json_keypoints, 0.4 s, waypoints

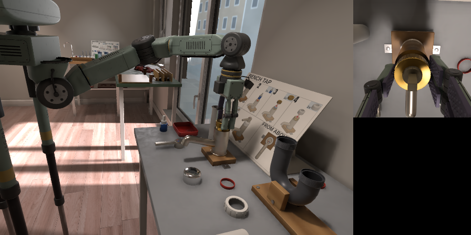R 804 -129 144, 0 0 -100, 19 -98 0, 46. Base. Camera 546 -754 402, 14 92 -37, 99 -13 7
{"arm": {"points": [803.2, -129.1, 264.1, 797.4, -96.2, 144.2, 809.8, -161.5, 144.1]}, "base": [0.0, 0.0, 0.000]}

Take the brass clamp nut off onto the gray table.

{"arm": {"points": [803.0, -129.0, 264.7, 777.9, -116.0, 144.6, 828.3, -143.3, 144.8]}, "base": [-0.1, 0.1, 0.000]}
